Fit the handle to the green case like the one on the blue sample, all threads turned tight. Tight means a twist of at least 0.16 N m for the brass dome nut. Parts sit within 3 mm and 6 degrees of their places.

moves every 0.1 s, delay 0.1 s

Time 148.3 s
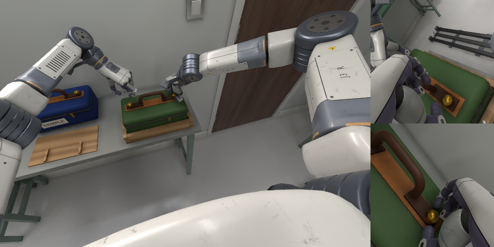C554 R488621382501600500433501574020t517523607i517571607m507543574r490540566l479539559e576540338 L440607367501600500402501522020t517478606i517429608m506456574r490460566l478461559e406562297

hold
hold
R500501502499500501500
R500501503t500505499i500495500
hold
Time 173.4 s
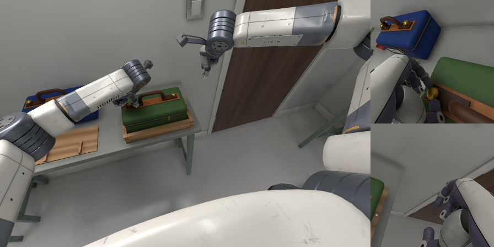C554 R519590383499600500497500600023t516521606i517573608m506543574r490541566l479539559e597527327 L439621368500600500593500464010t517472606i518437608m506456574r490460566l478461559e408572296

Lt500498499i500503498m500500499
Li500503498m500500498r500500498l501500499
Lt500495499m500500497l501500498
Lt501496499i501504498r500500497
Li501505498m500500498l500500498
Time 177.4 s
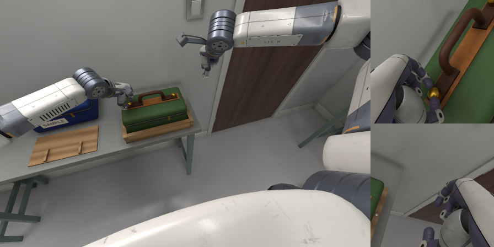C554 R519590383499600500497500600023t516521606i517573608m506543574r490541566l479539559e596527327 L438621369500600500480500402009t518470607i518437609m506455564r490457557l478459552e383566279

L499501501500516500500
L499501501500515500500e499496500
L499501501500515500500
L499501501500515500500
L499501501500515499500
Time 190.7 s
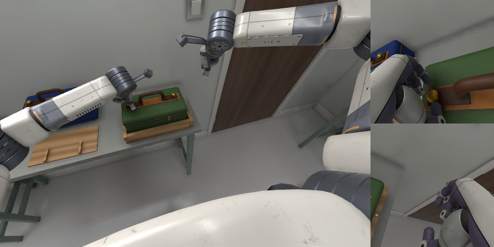C554 R519590383500600500497500600023t516521606i517573608m506543574r490541566l479539559e597527327 L438621369500600501577500436020t517478606i517429608m506456574r490460566l478461560e401572291

L501500500499468500500
L501500499499480500500
L500501499
hold
hold
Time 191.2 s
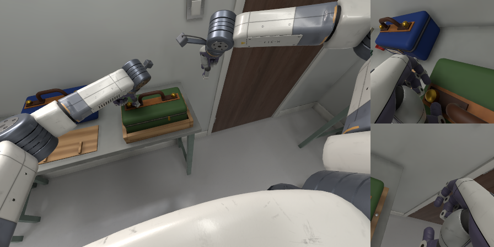C554 R519590383500600500497500600023t516521606i517573608m506543574r490541566l479539559e597527327 L439621369500600500593500464020t517478606i517429608m506456574r490460566l478461560e409573296

hold
L501499498500500500500
L501499496t500495500i500505500
hold
hold
Lt500497500i500505500
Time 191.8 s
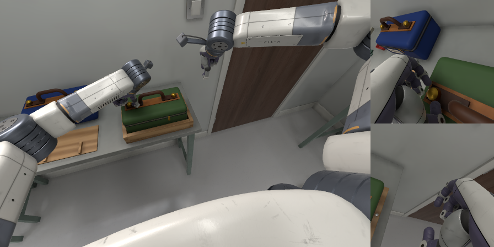C554 R519590383499600500497500600023t516521606i517573608m506543574r490541566l479539559e597527327 L439621368500600500593500464014t517474607i517433608m506456574r490460566l478461560e408573295

Li500505500
Li501505500
Lt501497500i501505500
Lt500497500i500501500
Lt500496500i500500499
Lt500498498i500504498
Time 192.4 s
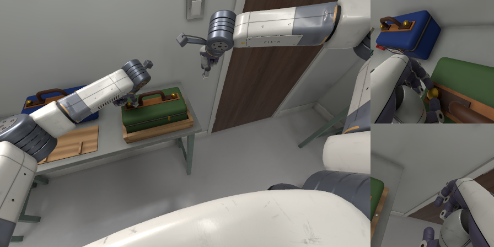C554 R519590383500600500497500600023t516521606i517573608m506543574r490541566l479539559e597527327 L439621368500600500593500464008t517470607i518438608m507456574r490460566l478461560e408573296

Lt501498498i501506498m500500498r500500498l500499498
Lt501498498i501507498
L500500500500501500500t500496498i501507497m500500497r500500497l501500497
L500501500500507500500t500495498m500500497r500499498l501500498
L500501500500513500500t500495497i501508496r500499498
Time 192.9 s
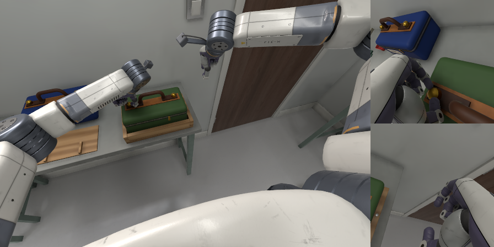C554 R519590383499600500497500600023t516521606i517573608m506543574r490541566l479539559e597527327 L439621368500600500592500460008t518470607i518438608m507456571r490460563l479461557e407573295

L500501500500516500500t500494497m500500498r500499498l500499498
L500501500500516500500e485494493
L500501500500511500500t499493496i502510495m500500498r500499498
hold
Lt498491496i502511495m500500498l500500499
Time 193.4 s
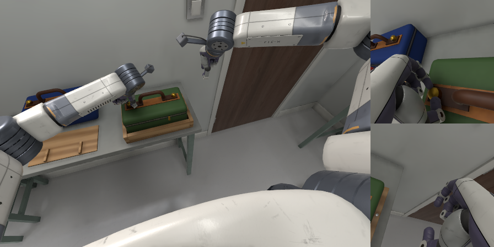C554 R519590383499600500497500600023t516521606i517573608m506543574r490541566l479539559e597527327 L439621368500600500581500442008t519470607i518438608m507456568r490458560l479460555e402571292

hold
L500501500500501500500t498490495i502512494r500500498l500500499
L500501500500506500500
L500501500500511500500t498489494i502513493m500499499l500499499
L500501500500513500500
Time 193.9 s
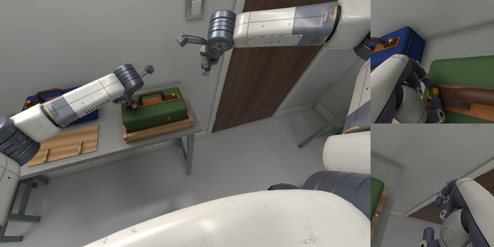C554 R519590383499600500497500600023t516521606i517573608m506543574r490541566l479539559e597527327 L439621368500600500577500436008t519470607i518438608m507456566r490458559l478459553e400571291

L500501500500513500500t498488493i503514492m500500498r499499499l500499499
L500501500500508500500
Lt498486493i503515492m500500498r500499499l501500499
Li503516491r500500499
hold
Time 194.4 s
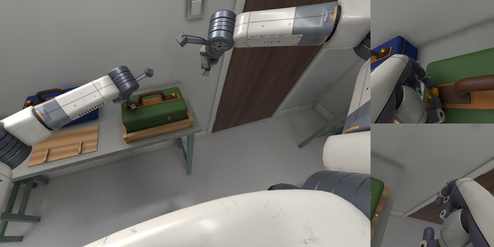C554 R519590383499600500497500600023t516521606i517573608m506543574r490541566l479539559e597527327 L439621368500600500569500427008t519470607i518438608m507455564r490457557l479459552e398571290

L500501500500502500500t499485492r500499499l500500499
L501501501500509500500
L501501501500515500500
L501501501500512500500
hold
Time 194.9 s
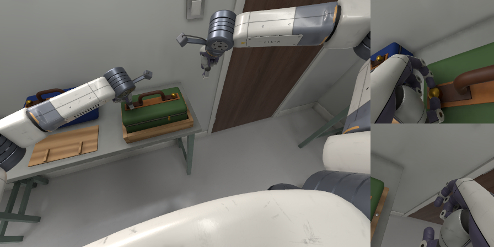C554 R519590383500600500497500600023t516521606i517573608m506543574r490541566l479539559e597527327 L438621368500600500558500418008t519470607i522439609m507455564r490457557l478459551e395571288

hold
Lt500488494i499513492m500500499r500500499
Lt500496498i499504498
Lt500501500i500499500m500500501r500500501
Lt501504501i501497500m500500501r500500501
Lt500506500i501495500
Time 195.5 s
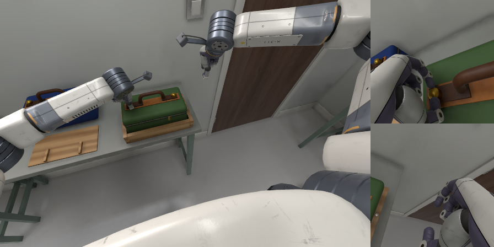C554 R519590383499600500497500600023t516521606i517573608m506543574r490541566l479539559e597527327 L439621368500600500557500418008t518470607i521438608m507455564r490457557l478459551e395571287

Lt499510501i499487500m500501504r500501502l500500503
Li497490500m500500506r500503504l500501503
Lt499504499i496494499m500500506r500501504l501502506
Lm500500506r500503504
Li498500500r500502503l500500503
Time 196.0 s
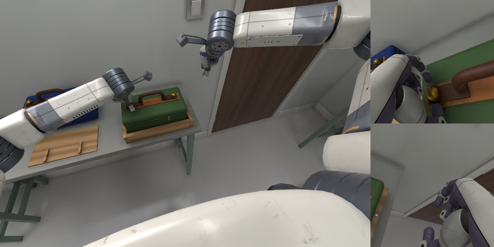C554 R519590383499600500497500600023t516521606i517573608m506543574r490541566l479539559e597527327 L439621368500600500557500418024t517480607i518426608m507456570r490459561l479460556e395571287

L500499500m500501503r500501503l500500502
L500494500t499500500i499500500r500500502l500500502
L499487500
L498480498r500500502
L494475495r500499501
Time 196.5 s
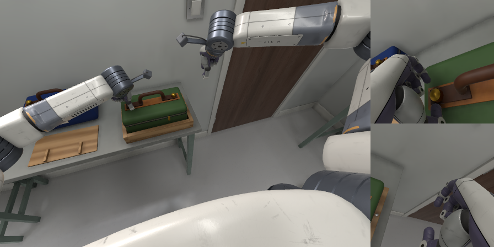C554 R519590383499600500497500600023t516521606i517573608m506543574r490541566l479539559e597527327 L438617368500600500557500418023t516480607i517427608m507457574r490460565l478461559e394569287

L483470488r500499501e483484490
L472468481e474483481
L466469476e470484474
L465470474e471484472
L465469475
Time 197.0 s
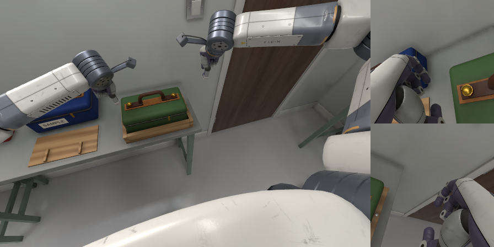C554 R519590383499600500497500600023t516521606i517573608m506543574r490541566l479539559e597527327 L426602360500600501557501418023t516480607i517427608m507457574r490460566l478461559e381561277

L467471476
L475478482
L484486488
L492493495
hold
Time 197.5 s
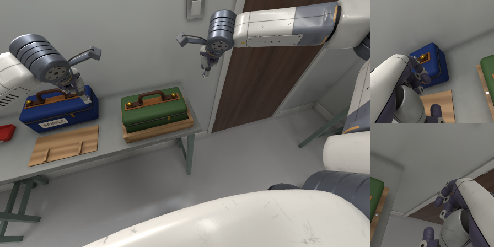C554 R519590383499600500497500600023t516521606i517573608m506543574r490541566l479539559e597527327 L413590350500600501557501418023t516480607i517427608m507457574r490460566l478461559e373556267

hold
hold
hold
hold
hold
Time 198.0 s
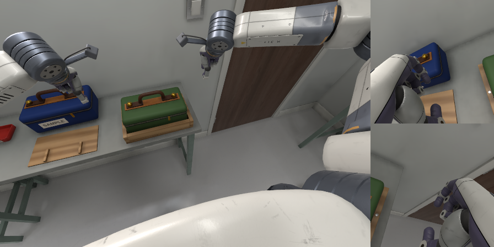C554 R519590383499600500497500600023t516521606i517573608m506543574r490541566l479539559e597527327 L413590350500600500557500418023t516480607i517427608m507457574r490460566l478461559e373556267

L500500500
hold
hold
hold
hold
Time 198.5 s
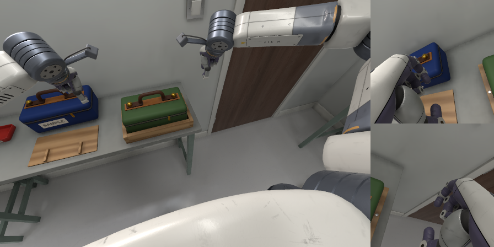C554 R519590383499600500497500600023t516521606i517573608m506543574r490541566l479539559e597527327 L413590350500600500557500418023t516480607i517427608m507457574r490460566l478461559e373556267

done
